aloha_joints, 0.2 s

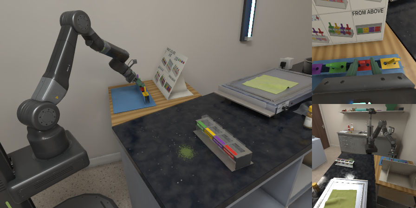R joints -20 49 70 131 -40 79, 706 166 898, 60 -29 -74, -44 -90 0, 36. Torso joints 427. Base. Camera 4 -862 1366, 55 70 -45, 76 -64 -8
[-0.348, 0.855, 1.225, 2.293, -0.691, 1.372, 0.32, 0.427, 0.000, 0.000, 0.000]

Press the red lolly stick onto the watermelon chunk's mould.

[-0.350, 0.878, 1.228, 2.268, -0.675, 1.406, 0.32, 0.428, 0.000, 0.000, 0.000]
